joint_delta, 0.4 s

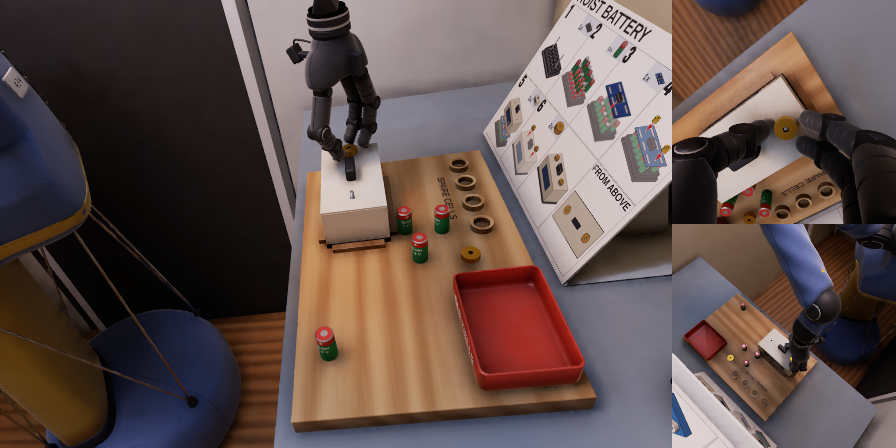R joints -30 125 29 125 -68 21 124, 592 -435 126, 0 0 -100, 93 37 0, 28, tips 0 -26 176, 15 25 178, -15 24 178. Torso joints 538. Base. Camera 287 -1038 515, 30 71 -64, 86 -50 -15

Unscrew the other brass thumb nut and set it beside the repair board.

R485488517503490489854486t500507501i500492500m500494500 B500500500
